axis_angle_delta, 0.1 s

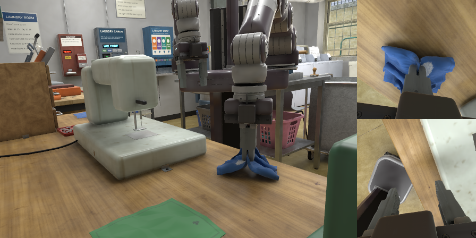R 367 -94 968, 7 6 -100, 61 -79 0, 60. L 603 75 827, 4 -1 -100, -9 -100 0, 2. Camera 1152 81 1029, -94 -28 -21, -27 96 -6

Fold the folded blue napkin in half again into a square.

right position: 0.0 0.0 0.0
left position: 0.2 0.0 1.2; rotation: 0.06 -0.90 0.43 1.2; gripper: 0.0
